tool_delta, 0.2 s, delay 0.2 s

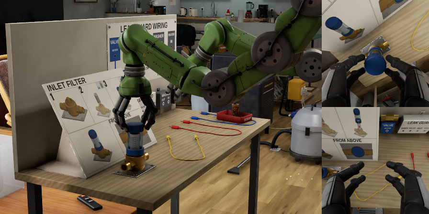R 57 312 1681, -51 82 25, 45 0 90, 50, tips 18 -33 147, 18 33 147, -18 32 146, -18 -33 146. L -75 370 1446, 0 100 0, 90 0 43, 47, tips 18 31 147, 18 -32 147, -18 -32 146, -18 31 146. Base. Camera 511, 0 21 98, 100 0 0

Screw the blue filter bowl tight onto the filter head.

R500500500t500500500i500500500m500500500r500500500 L500500500500500500473t500491500i500509500m500509500r500491500 B500500500
